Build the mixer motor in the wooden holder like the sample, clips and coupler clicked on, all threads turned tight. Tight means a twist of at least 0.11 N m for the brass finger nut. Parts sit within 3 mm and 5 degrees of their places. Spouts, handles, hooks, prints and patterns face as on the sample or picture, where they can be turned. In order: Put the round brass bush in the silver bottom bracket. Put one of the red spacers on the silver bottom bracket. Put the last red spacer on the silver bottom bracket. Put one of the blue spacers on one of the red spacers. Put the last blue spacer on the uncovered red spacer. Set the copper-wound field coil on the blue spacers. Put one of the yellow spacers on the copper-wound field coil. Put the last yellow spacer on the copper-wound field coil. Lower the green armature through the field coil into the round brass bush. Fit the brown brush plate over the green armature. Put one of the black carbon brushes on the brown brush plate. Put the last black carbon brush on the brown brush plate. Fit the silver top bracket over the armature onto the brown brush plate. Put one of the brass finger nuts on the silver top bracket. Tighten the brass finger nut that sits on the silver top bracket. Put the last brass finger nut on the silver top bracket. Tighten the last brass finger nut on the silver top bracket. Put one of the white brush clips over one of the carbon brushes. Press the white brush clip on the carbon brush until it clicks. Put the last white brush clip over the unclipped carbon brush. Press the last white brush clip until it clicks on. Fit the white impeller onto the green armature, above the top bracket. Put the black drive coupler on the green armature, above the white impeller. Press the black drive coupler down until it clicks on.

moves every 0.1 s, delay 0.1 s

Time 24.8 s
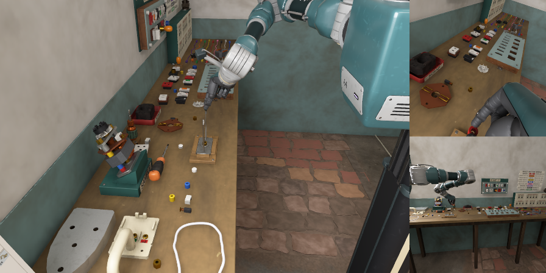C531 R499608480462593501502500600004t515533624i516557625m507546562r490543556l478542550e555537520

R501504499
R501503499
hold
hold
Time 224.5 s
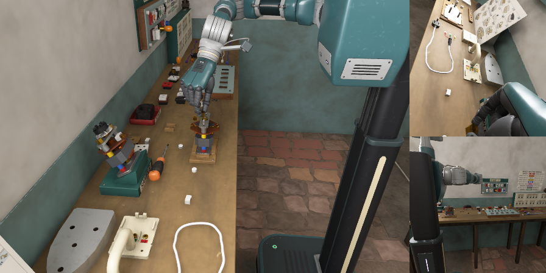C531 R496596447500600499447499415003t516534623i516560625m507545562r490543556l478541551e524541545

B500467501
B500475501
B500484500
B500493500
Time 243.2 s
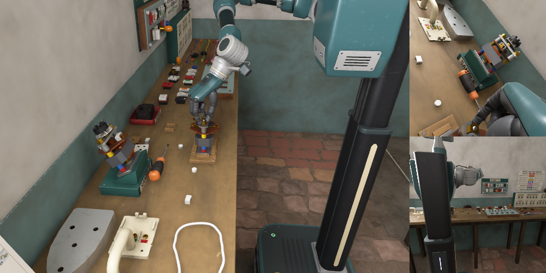C531 R497612461501600499407500464002t514535624i516560625m506544572r490540563l479539557e518529548

R500499498501556500500t503514496m500500497l501501498
R501500499501556500500m500500497r500500497l500500498
R501500499501556500500t505515495m500500497l500500498e491514456
R501499499501556500500m500500497r500501497l500500498e494509458
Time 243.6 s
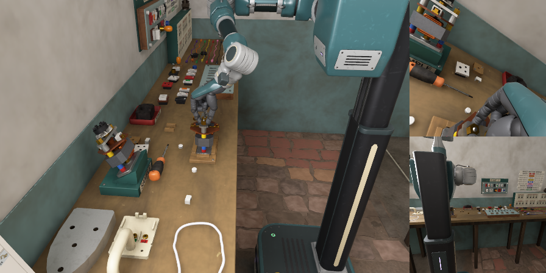C531 R497613461501600498410501544003t513534624i516559625m506544568r490540560l479540554e512537530

R501499499501553500500t503510497i501493498r500500498e496500462
R500499499501540500500t500503499i500498499m500500501r500500501l500500501
R500499499501519500500t500499500i500501500m500500502e500509490
R501500500501486500500t500498500i500501500
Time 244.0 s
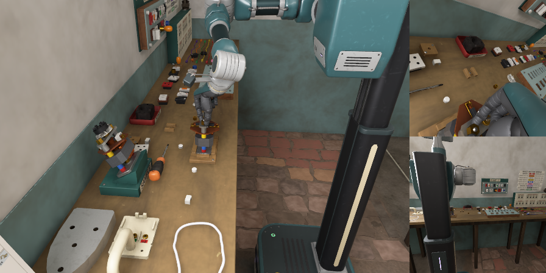C531 R496612461499600499456501590004t513534624i516560625m506544567r490540559l478540553e510539516

R501500501501458500500t501498500i500501500e500488520
R501499500500446501500t500498500i500502500
R501500500500444500500t500498500i500503500
R501500499500444500500t500498500
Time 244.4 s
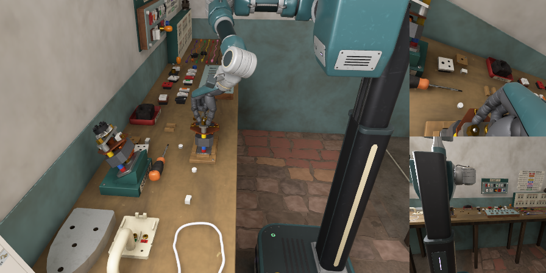C531 R496612461499600499414500550008t513530624i516562625m506544568r490540560l478540554e511536523

R501499499500444500500i500501500
R501499499500444500500m500500502r500500502l500500502
R501499499500444500500t502501500i499501500m500499506r500500506l501499505
R501499498500445500500i499500500e516478532
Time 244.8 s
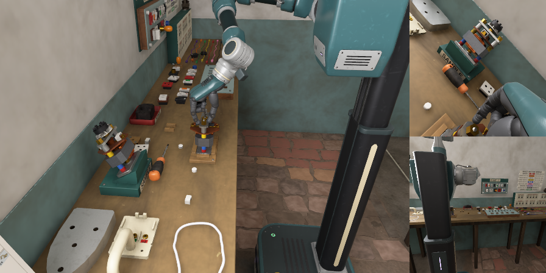C531 R497612461500600500404500470010t513529624i516564625m506544569r490540561l478540555e515527540

R501499498500448500500t501503500i499499500
R501499498499461500500t500505500i500496500l500500501
R500498498498478499500e504486501
R500500499499507499500t500503500i500496500
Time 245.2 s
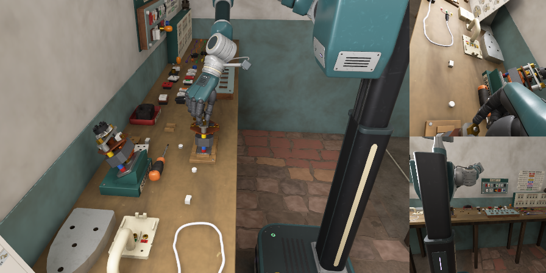C531 R497612461499600500442500418005t515533624i515562625m506543574r490540566l479539559e520517547

R500500500500533500500i500498499
R500500500500547500500t501508498i501494498m500500498r500500498l500500499e491534495
R500500499500553500500t502512496i502488496m500500497r500500497l501500497
R501500498500555500500t501512496i502487496m500500497
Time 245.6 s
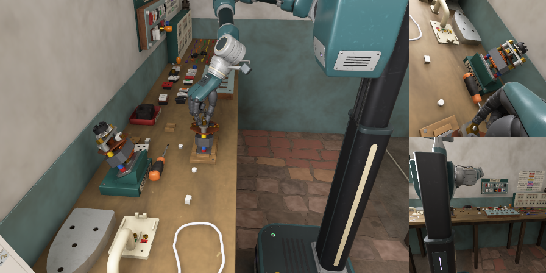C531 R497612461501600499411500455003t515534624i516561625m506543573r490540565l479539559e518527549

R501499499500556501500t502513496i502487496m500500497r500500497l501501497
R501499499501556500500m500500497r500500497
R501500499501556500500t502514496m500500497l500500498
R501500499501556500500m500500497r500500497l500500498e493511457
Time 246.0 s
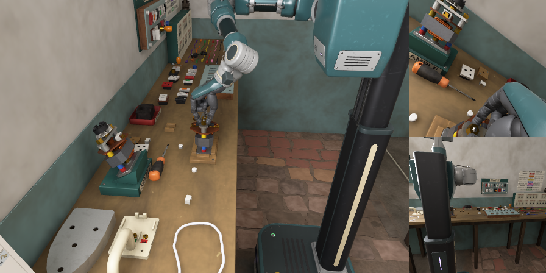C531 R497612461500600498406501535003t514534624i516559625m507544569r490540561l479540555e512537533

R501500499501556499500t502514496i502489496e495497457
R501499499501546499500t501506498i501495498r500500499e497493467
R501499499501532500500t500499500i499500500m500500502r500500502l500500501
R501500500501517501500i499500500m500500502r500500502e500509493
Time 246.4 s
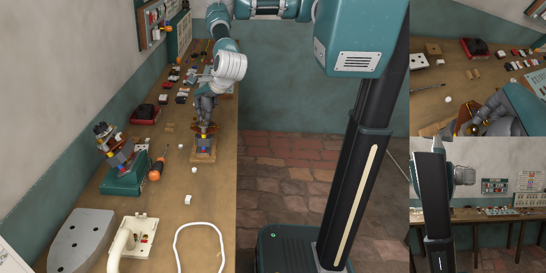C531 R497612461500600499453501588003t514534624i516560625m507544567r491540559l479540553e510539517

R501500500501507500500t501498500i500501500
Rt501498500i500502500
Rt501497500i500503500
Rt500497500
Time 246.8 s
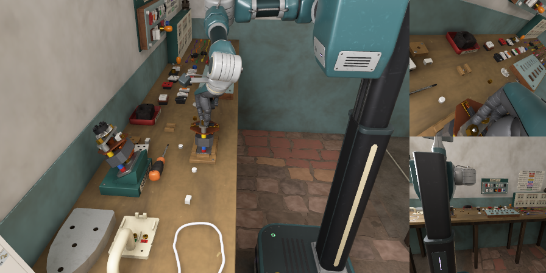C531 R497613461500600500463500593007t514531625i516562625m507544569r491540561l479540555e510541515

Rm500500502r500500502l500500502
R500499499500485501500t500499500i499502500l501499502
R500500499500463501500m500499503l501499503e501470509
R501500500500450500500t501500500i500501500m500500502r500500502l500500502e502470520
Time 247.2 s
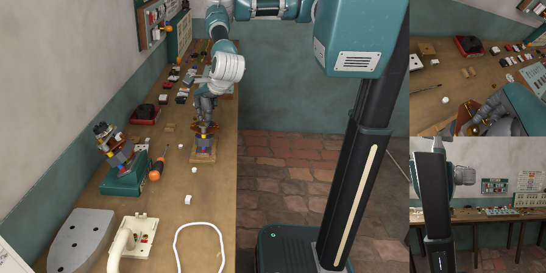C531 R496613461499600499449500586011t514528625i515565625m507544570r491540562l479539556e510540515

R502499501500446500500m499500502l500500502
R501499500500444500500m499500502r499500502
R500500499500444500500r499500502l500500501
R501499499500445500500l500500501
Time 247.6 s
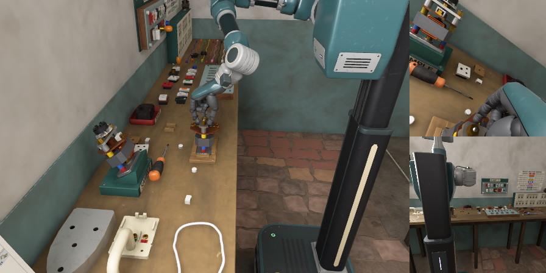C531 R497613461500600500402500521011t515528624i515565625m506543573r490540565l479539559e512528526

R501499499500445500500t500501500r500500501
R501500499500444500500t500504499i500497499
R500500499500444500500t501508498i501493498m500501499r500500499l500500499e513476521
R499499499499454500500t500505500i500496500m500501501r500500501l501500500e509475507
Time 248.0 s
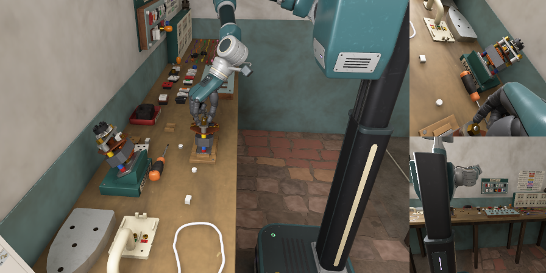C531 R497613461500600500418500442008t515531624i516564625m506543573r490540566l479539560e518521543

R500499498499469499500i499503501e505484502
R500500498499493499500t499500500i499500500m500500501r500500501e502511511
R500499499499519500500t501506498i501494498m500500498r500500497l500501498
R500500500500536500500t501512496i502488496m500500497l500500497
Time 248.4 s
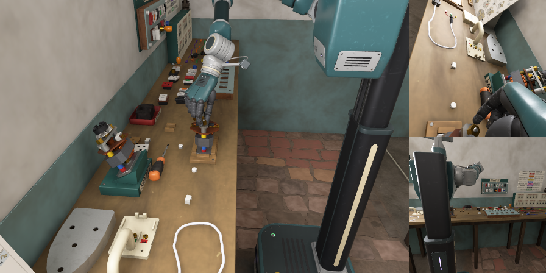C531 R497612461500600500439500420007t515532624i515563625m506544574r490540566l479539559e520516547

R500500499500546500500m500500497r500500497
R500500498500552500500i501490497m500500497r500500497l501500498e486523474
R500499498501555500500t501511497i501489497m500500497r500500497l501501498
R500499499501556500500m500500497r500500497l501501498
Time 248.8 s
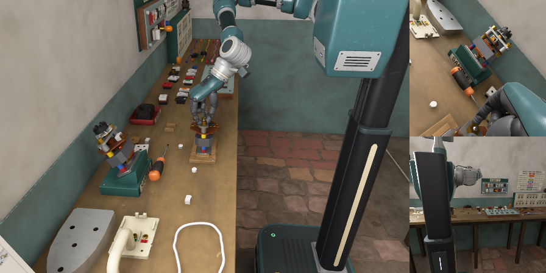C531 R497613461501600499402501478003t515534624i516560624m506544570r490540562l479539556e516530545

R500500499501556500500t502512496m500500497r500500497l500500498
R501500500501556500500t502513496m500500497l500500498e490516456
R501500500501556500500m500500497r500501497l500500498e494513458
R501500500501555500500t501511496i501492497e496502461
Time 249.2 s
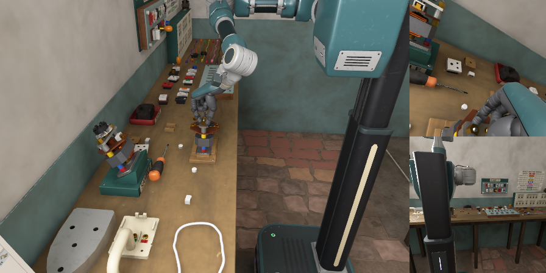C531 R497613461500600498418501557003t515534624i516560624m506544566r490540559l479540553e511538527

R501500500501543500500t500505499i500497499m500500501r499500500e498496470
R501500499501527500500t500499500i500501500r500499502l500500501e499503484
R501499500501496500500i500501500
R500499500501465500500t500498500i500501500e500497519
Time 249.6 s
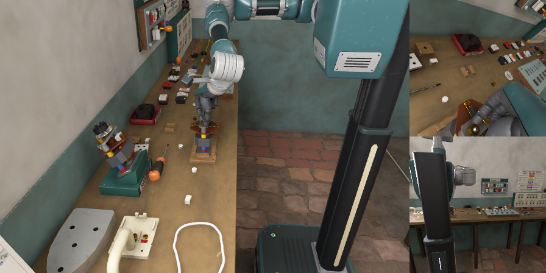C531 R497613461500600499458501591005t515533624i516561625m506544567r490540559l478540553e510539515

R500499500500448501500t500498500i500502500
R502501500500444501500i500501500
R502500499500443500500
R501499499500444500500
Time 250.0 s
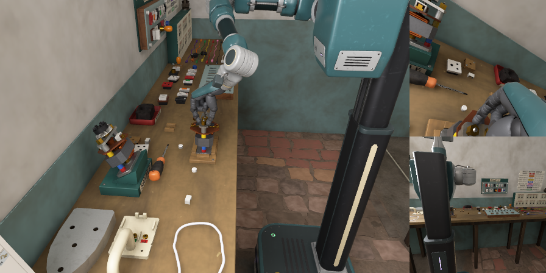C531 R497613461499600500407500538008t515530624i516562625m506544567r490540560l478540553e511534525

R501499499500444500500t500499500l500500501
R501500499500443500500i499502501m500499507r500501507l500499506
R501499499500444500500m500500504r500500504l500499504e516479534
R501499498500446500500t500501500m500500506r500501505l501500504
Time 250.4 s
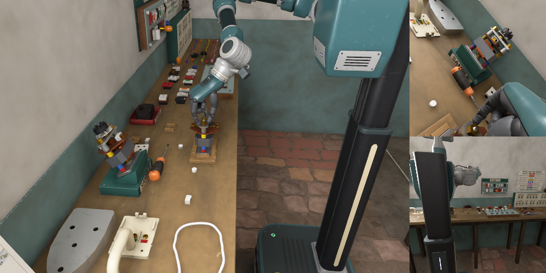C531 R497613461500600500410500457009t515530624i515564625m506543571r490540563l478539557e516526542

R501499498499456500500t500505500i500495500
R501499498498471500500i501494500e505481500
R501499498499498499500t500504500e501508507
R501500499500526499500t501503499i501496499e498532513
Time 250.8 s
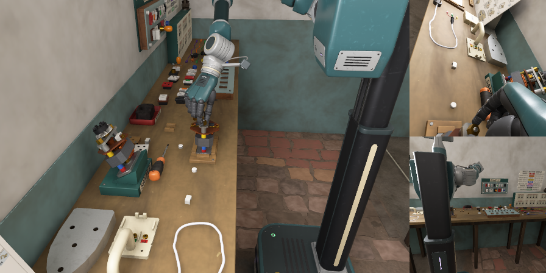C531 R497612461500600500444500417005t515532624i516561626m506544574r490541566l479539559e520515546

R501500500500543500500t502509497i501492497m500500497r500500497l500500498
R500500500500552501500t503514496i502487495e488530484
R500500499500555500500t502512496i502486495m500500497r500500497l501500497
R500499498500556500500t501513496i502486495m500500497r500500497
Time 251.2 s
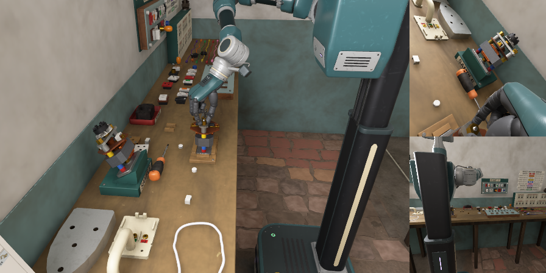C531 R497613461501600499405500468003t516534624i516560625m506544572r490541564l479539558e517529546

R500499499501556500500m500500497l501500498
R501500499501556500500m500500497r500500497l500500498
R501499499501556500500m500500497l500500498e492513455
R501499499501556500500m500500497r499500497l500500498e494504457
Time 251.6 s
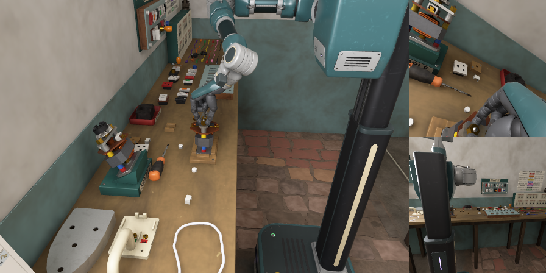C531 R497613461501600498412502548003t515534624i516559625m507544568r491540560l479540555e512538530

R501499499501551500500t501508498i501492498m500500499r500500499l500500499e497497464
R501499499501536501500t500501500i500499500m500500501r500500501l500500501
R501499500501521501500t500499500i500501500m500500502
R501500500501509500500t501499500i500501500e500508498
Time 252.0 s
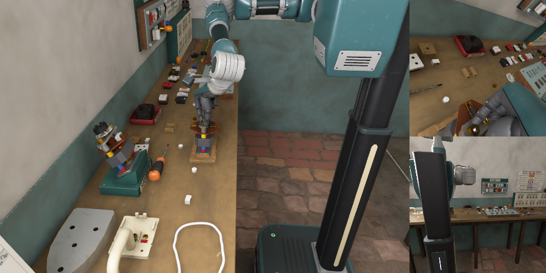C531 R496613461499600499458500591005t515533624i516560626m507544567r491540560l479540554e510539515

R501500500t501498500i500502500
R501500500500500500500t501498500i500502500
Rt500497499i499503499
R501500499
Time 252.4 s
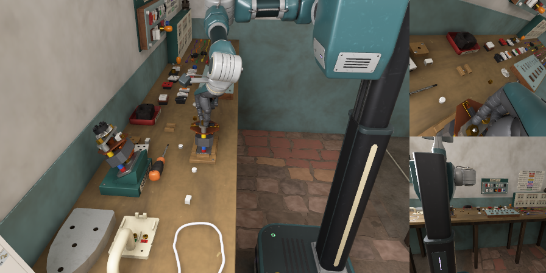C531 R497613461499600499463500593008t515530624i516562626m507544569r491540560l479540555e510541514

R501500499500496500500t500499500i500502500m500500502r500500502l500500502
R501500499500477500500m500499503e500485508
R501500500500456500500i500501501m500499504r500500502l500500503
R501499500500446500500m500500502r500500502
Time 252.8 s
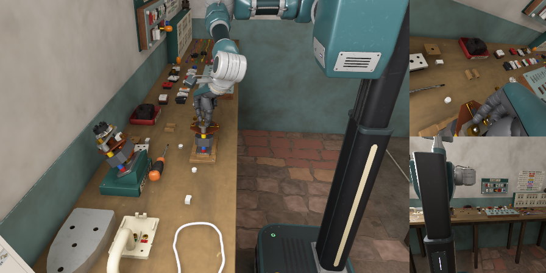C531 R496613461500600499442500582011t515528624i516565625m507543571r491540562l479540556e510538516

R501499500500445500500m500500502l500500502
R501499500500445501500r500500502
R501500499500444500500m499500502r500500502
R501499499500444500500l501500501e514488546
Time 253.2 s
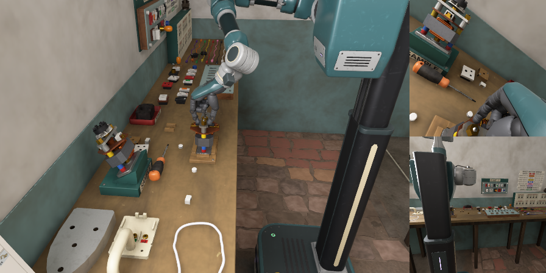C531 R497613461500600500401500513011t515528624i515565626m507543573r491540565l478539559e512528529

R501499499500445500500i500498499
R501499499500446500500t500501500i500499499
R500499499500448500500t500502500i500497500e512473516
R500499499499460500500t500504500i500496500e508476506
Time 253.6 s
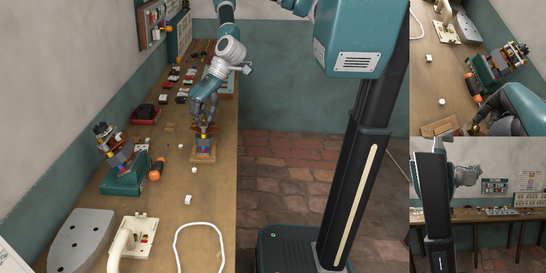C531 R497613461500600501423500436010t515529624i516564625m506543574r491540566l479539559e518521545

R500499498498476499500t500504500i500501500e504490504
R500500498499502499500t500504500e501519513
R500500499500526499500t500500499i500498500
R500500500500539500500t501505498i501492498m500500499r499500499l500500499
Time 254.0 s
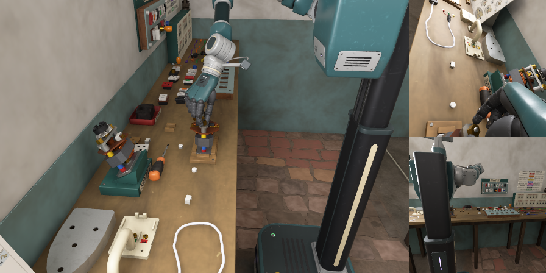C531 R497613461500600500436500423007t515532624i516564625m506543575r491540566l479539559e520518548

R500499499500547501500t501509497i501487497m500500497r499500497l500500497
R500500499500553500500t501512496i502485495r500500497e486524471
R501500498500556500500m500500497r500500497l501500497
R501499499501556500500t502512497m500500497r500500497
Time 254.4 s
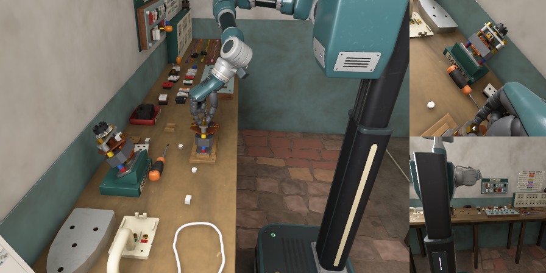C531 R497613461501600498401500484003t514534623i516559625m506543572r490540563l479540557e516532545

R501499499501556500500m500500497l500500498e488516454
R501500499501556500500i502489496m500500497r500500497l500500498e491513456
R501500499501556500500t504513496m500500497l500500498e494506457
R501500499501553499500t503509497i501493498m500500498
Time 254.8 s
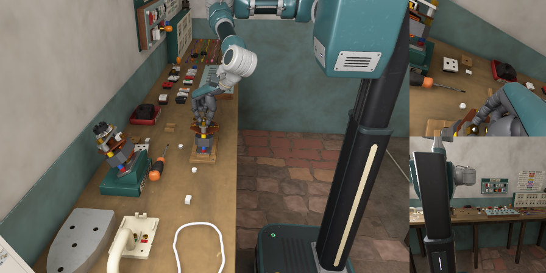C531 R497613461500600498421501562002t513534624i516559625m506544568r490540560l479540554e511539526

R501500499501540500500t501503499i500498499m500500501r500500501l500500501e498493472
R501500499501519500500t500499500i499501500m500500502e499493484
R501500499501486501500t500499500i499501500
R501500500501458500500t500498500i500502500e501495521
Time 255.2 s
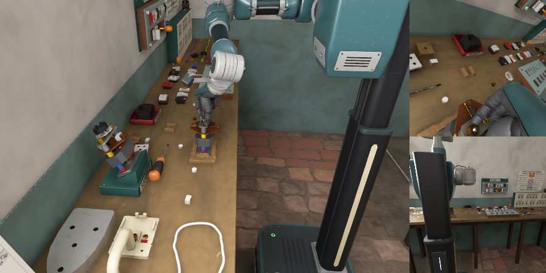C531 R497613461499600499455501589004t513533624i516561625m506544568r490540560l478540555e510538515

R501499500500446500500t500497500i500502500
R501499500500444500500
R501499499500444500500
R501500499500444500500t501499500i500501500m500500502r500500502l500500502
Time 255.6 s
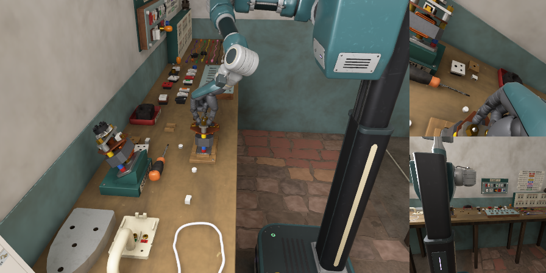C531 R497613461500600499405500531008t513530624i516562625m506544569r490540560l478540555e511533526

R501499499500444500500i499502500r500501504e514480543
R501499499500445500500t501500500i499501500m500500505r500501505l501499504
R501499499500446500500t501505499i500496499m500500503r500501503e515477530
R500500499499449500500t501501501i500499501m500500503r500500502
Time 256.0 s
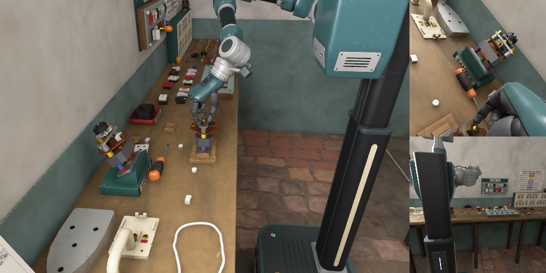C531 R497613461500600501413500451009t514530624i515564625m506543573r490540565l479539558e517524543

R500499498499461500500t501503501i500502501l500500501
R500499498499478499500e503487499
R500500498499507499500t501500500i500498500
R500500500499533499500t501504498i501492498m500500499r500500499l500500499e497536513
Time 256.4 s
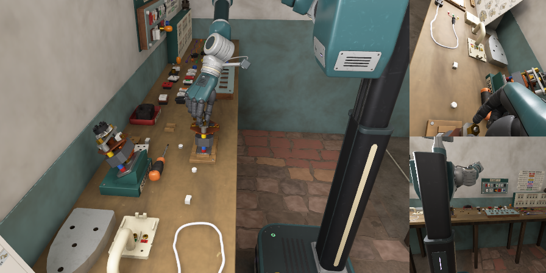C531 R497612461500600500444500417007t515532625i515565626m506544574r490540566l479539559e520515546

R500500501500548500500t501510497i502487497m500500497r500500497l500500498
R500499499500553500500t501513496i502485495l501500497e487526478
R501500498500555500500m500500497r500500497
R501500498501556500500m500500497r500500497l501501497
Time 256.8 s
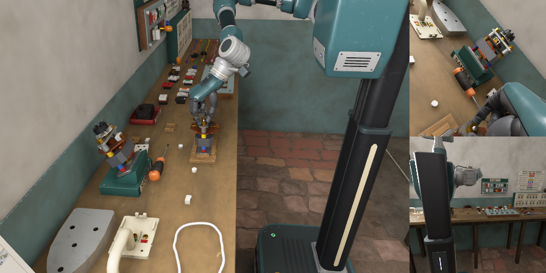C531 R497613461501600499404501473003t515535624i516560625m506544572r491540563l479539557e517529546

R501500499501557500500t501512496m500500497
R501500499501557500500m500500497r500500497l500500498e490515454
R501500499501556500500m500500497r499500497l500500498
R501500500502556500500i502489496e495505460
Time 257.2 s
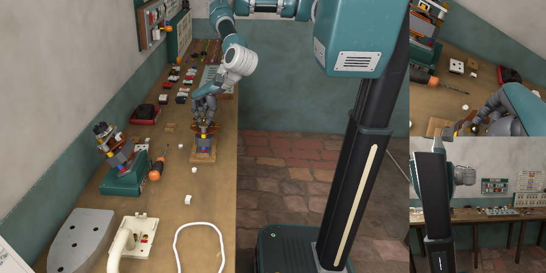C531 R497613461500600498416501554003t515534624i516560625m506544568r491540560l479539554e511537528

R501499500501546500500t501506498i501495498m500500499r500501500
R501499499501531501500t501500500i500501500m500500502r501500502l500500501e499501481
R501499500501517500500t500499500m500500502
Rt500498500i499501500
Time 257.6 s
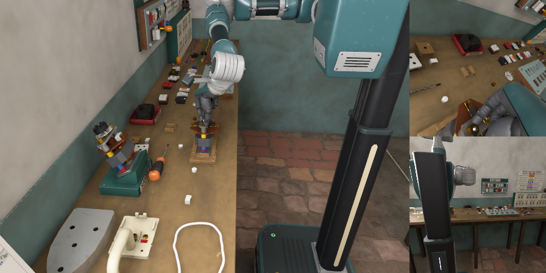C531 R497613461499600499460500592005t515533624i516561625m506544568r491540560l479540554e510539515

R501500500500501500500t500498500i499502500
Ri500502500
hold
R500500499500485500500i500501500
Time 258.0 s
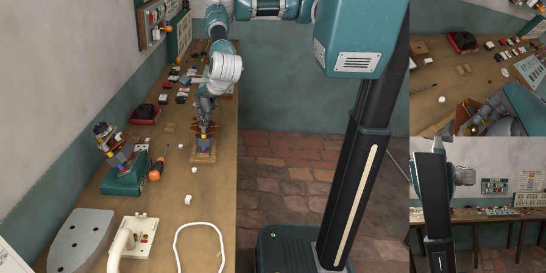C531 R497613461500600499463500593008t515531624i516563625m507544569r491540560l479540554e510539514

R500500499500463500500
R501499500500449501500t501499500i500501500m500500502r499500502l500500502e502474522
R501499500500445501500
R501499499500445500500t500498500i499501500m500499503
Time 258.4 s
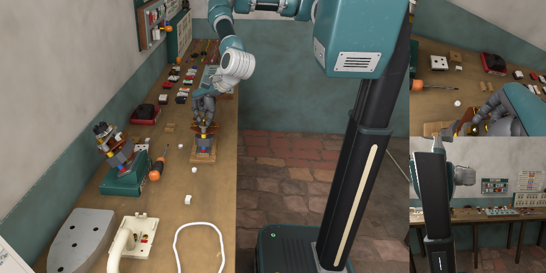C531 R497613461499600499419500559009t515530624i516564625m507544570r491540561l479539555e511533519

R501500499500445500500m500500502r500500502l500500502e509486542
R501500499500444500500i500501500m500500502r500500502
R501499499500444500500m500500503r500500503l500500503
R501499499500445500500t500502500i500498500
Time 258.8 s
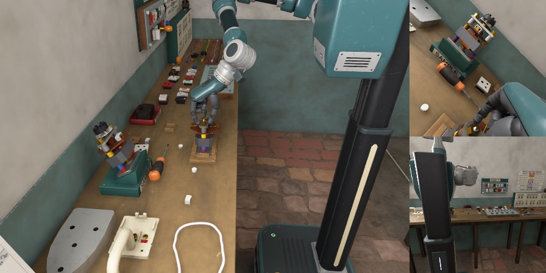C531 R497613461500600500402500480011t515529624i515565625m507543572r490540564l478539558e514525536

R501499499500446500500t501507499i501493499m500500499r500501500l501500500
R500499499499455500500t500503500i500496500m499500500r500500501l501500501
R499499498499469499500t500502501i500501500e505483502
R500499498499491499500t499501501e502508510
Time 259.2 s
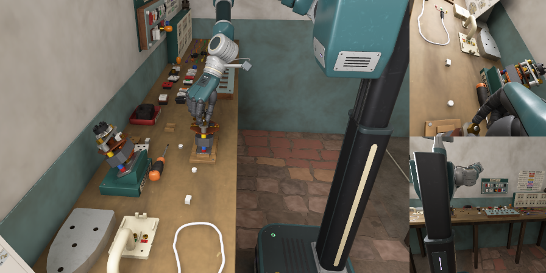C531 R497613461499600500440500420005t515533624i516562625m506543573r490540566l479539559e520516546

R500500498499517499500t500503500
R500500500500535500500t500504498i500494499r500500499l500500499
R499499499500545500500t501509497i501489497m501500497r500500497l500500497
R500500498500552500500t501512496i502486496e486524475
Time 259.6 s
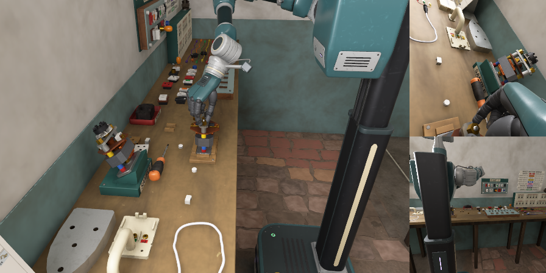C531 R497612461500600499420500440005t515533624i516563625m506543574r490540566l479539559e519525550

R501500498500555500500m500500497r500500497l501500497
R501500498501556500500t503512496m500500497r500500497
R500500499501557500500t504512496m500500497r500500497l500500498
R501500499501557500500m500500497r500500497l500500498e490516455
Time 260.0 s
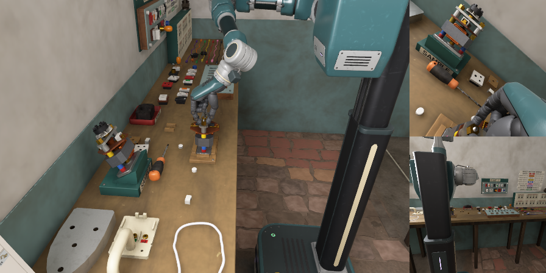C531 R497613461501600498401501517002t513534623i516560624m506543569r490540562l479539556e513534537

R501500499501556500500t504513496m500500497r500500497l500500498
R501500499502556500500t504511497i501491497
R501500500502546500500t502505499i501496499m500500499r500501500e497492467
R501500500501530500500t500499500i500501500m500500502r500500502l500500501
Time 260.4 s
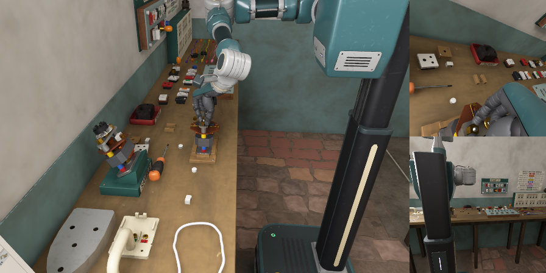C531 R497613461500600499445501583002t514534624i516559624m507543566r491540559l479540553e511543520

R501499499500499501500
R500500500500467500500t500499500i500502500
R500499500501449501500t500498500
R501499500501445501500i500501500
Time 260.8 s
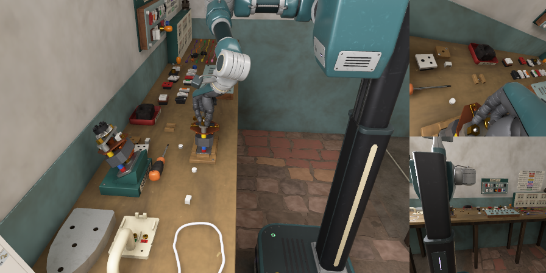C531 R496613461500600499432500573006t514532624i516562625m507543568r491540561l479540555e510536517

R501500500500444500500
R501500500500444500500
R501499499500444500500
R502499498500443500500t502499501i499502501m500500506r499501505l500499505
